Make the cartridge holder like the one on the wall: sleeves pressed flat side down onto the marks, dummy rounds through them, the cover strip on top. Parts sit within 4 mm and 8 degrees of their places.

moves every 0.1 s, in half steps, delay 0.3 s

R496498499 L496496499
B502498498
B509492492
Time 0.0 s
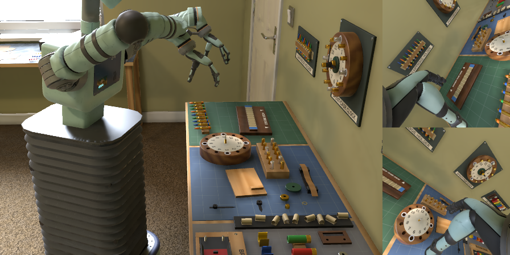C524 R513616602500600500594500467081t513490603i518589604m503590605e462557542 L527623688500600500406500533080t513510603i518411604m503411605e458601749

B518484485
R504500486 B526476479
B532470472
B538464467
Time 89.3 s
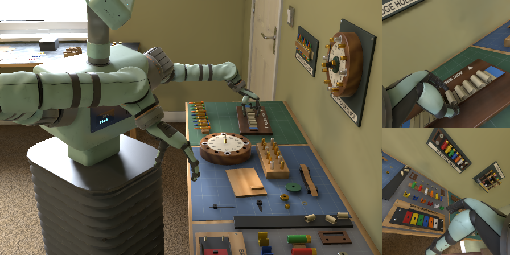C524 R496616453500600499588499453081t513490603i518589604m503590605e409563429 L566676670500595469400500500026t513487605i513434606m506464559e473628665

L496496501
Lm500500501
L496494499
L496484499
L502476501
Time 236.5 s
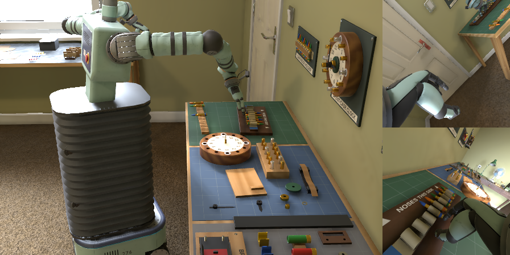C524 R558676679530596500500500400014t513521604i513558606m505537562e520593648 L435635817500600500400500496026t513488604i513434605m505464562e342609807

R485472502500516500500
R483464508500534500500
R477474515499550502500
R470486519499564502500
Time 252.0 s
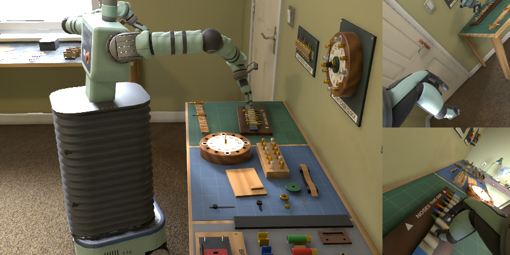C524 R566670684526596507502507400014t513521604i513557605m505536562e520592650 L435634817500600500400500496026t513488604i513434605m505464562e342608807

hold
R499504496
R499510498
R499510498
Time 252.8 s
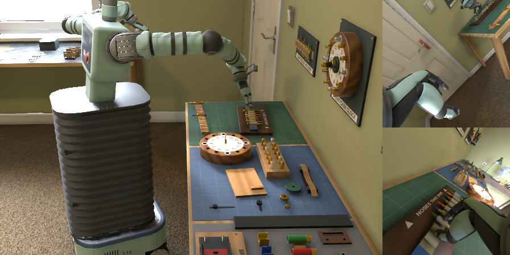C524 R566672684526596507502507400014t513521604i513557605m505536562e520594650 L435635817500600500400500496026t513488604i513434605m505464562e342608807

hold
R501502498
R501496498i499501501
R499490502
R499488518
R499492533
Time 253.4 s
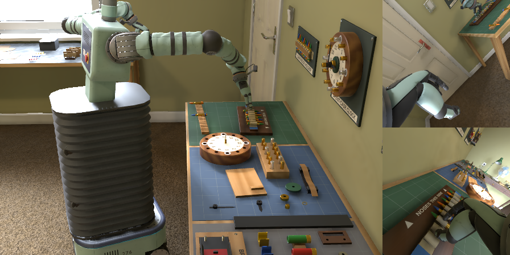C524 R566672684526596507502506400014t513521604i513557605m505537562e520594651 L435635817500600500400500496026t513488604i513434605m505464562e342608807

R499498525
R500504508
R500506500
R499506498
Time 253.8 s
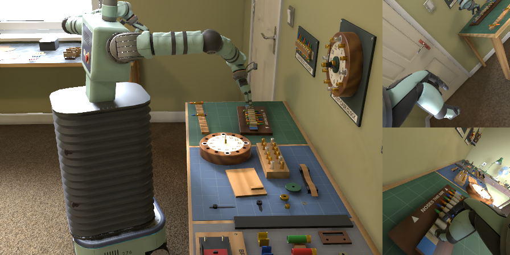C524 R566671689526596507502507400014t513521604i512558606m505537562e520594654 L435635817500600500400500496026t513488604i513434605m505464562e342608807

hold
Ri500499499
hold
hold
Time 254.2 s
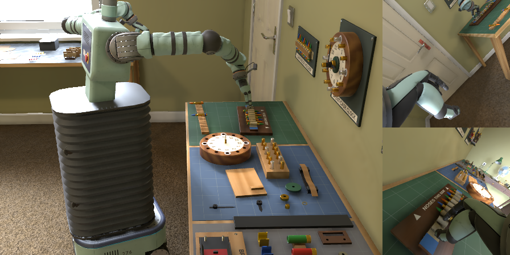C524 R566672690526596507502507400014t513521604i513558606m505537562e520595656 L435634817500600500400500496026t513488604i513434605m505464562e342608807

R499496498i500499500
R499490502
R499490518
R496492530
R496498522
R498504508
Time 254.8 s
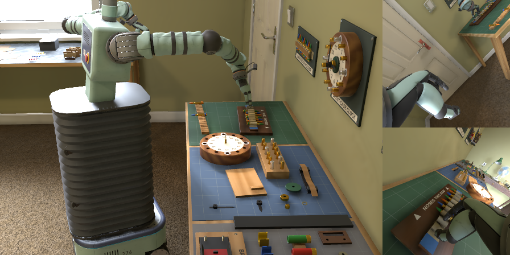C524 R567672690526596507502507400014t513521604i513557605m505537562e520594656 L435635817500600500400500496026t513488604i513434605m505464562e342608807

R500506500
R499506498
hold
R499502498i500501500
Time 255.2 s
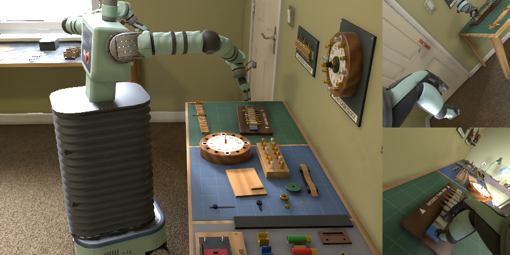C524 R566672695526596507502507400014t513521604i513557605m505537562e519596660 L435635818500600500400500496026t513488604i513434605m505464562e342608807

hold
Ri499502501
hold
R499494498
R494488492
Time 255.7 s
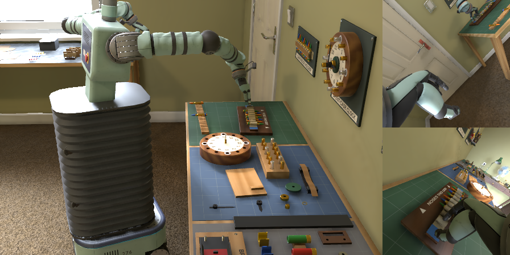C524 R566672695526596507502506400013t513521604i513557605m505537562e519596661 L435635817500600500400500496026t513488604i513434605m505464562e342608807

R471488469
R446492446i500499500
R446500448
R461508462
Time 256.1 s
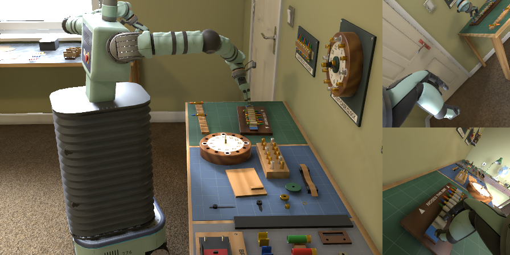C524 R565671694526596507502507400014t513521604i512558606m505537562e519595660 L435635817500600500400500496026t513488604i513434605m505464562e342608807

R478520482
R493526494
R503518497
R507504496
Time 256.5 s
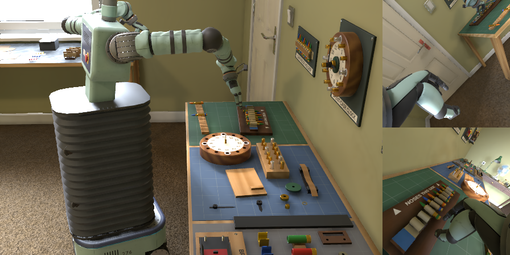C524 R555672685527596507502507400014t513521604i512558606m505537562e520591648 L435634817500600500400500496026t513488604i513434605m505464562e342608807

R511498497
R513496497
R509496498
R505498497
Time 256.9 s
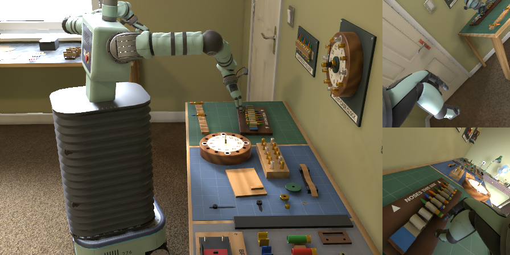C524 R556676685526596507502507400014t513521604i512558606m505537562e520593648 L435635817500600500400500496026t513488604i513434605m505464562e342608807

hold
hold
hold
R494492498
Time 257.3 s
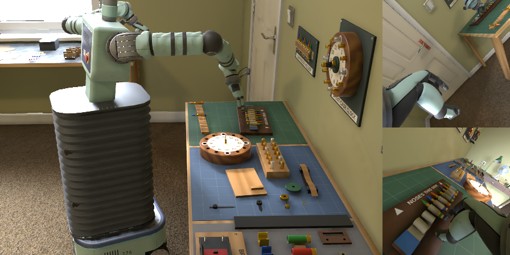C524 R558676685526596507502507400014t513521604i512558606m505537562e520594649 L435635817500600500400500496026t513488604i513434605m505464562e342608807

R488484499500504500500
R485472502500518500500
R483466508500532500500
R477474516500550500500
R467486522498564501500
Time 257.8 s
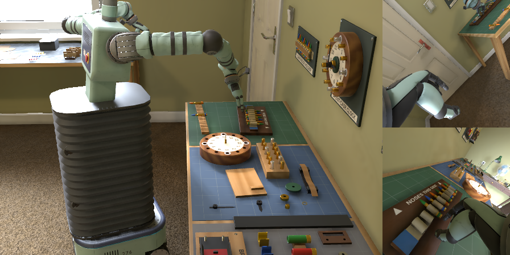C524 R557674685526596507500507400014t513521604i512558606m505537562e520593649 L435635817500600500400500496026t513488604i513434605m505464562e342608807

R465492524498568501500
R465494524499570502500e496532530
R465496524499570502500
R465498522499568502500
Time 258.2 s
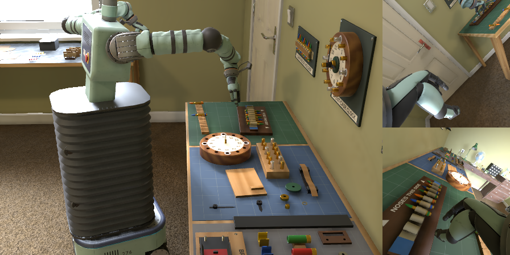C524 R552669688527596496465506407014t513521604i512558606m505537562e520592655 L435635817500600500400500496026t513488604i513434605m505464562e342608807

R465498522500568500500
R465496522500568500500
R466498520499570502500
R466498520499570502500
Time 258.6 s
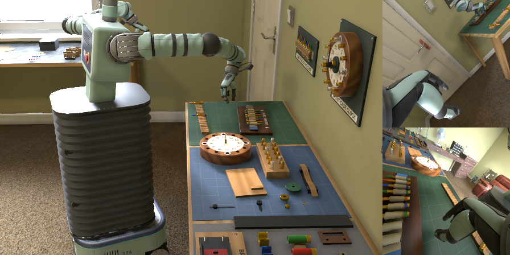C524 R543669694518596481418505443014t513521604i512558606m505537562e519600661 L435635817500600500400500496026t513488604i513434605m505464562e342609807

R466498520501568502500
R466498520501568502500
R466498520502570501500
R468500520502570501500
